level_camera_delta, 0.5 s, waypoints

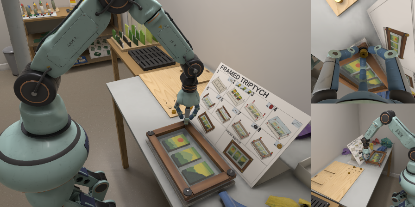R 127 602 715, 0 100 0, 80 0 -60, 27, tips 0 -22 147, 19 11 147, -19 10 147. Base. Camera 1478, 0 59 81, 100 1 0

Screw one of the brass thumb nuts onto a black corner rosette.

R500500498500373500499t500500500i500500500m500500500 B500500500
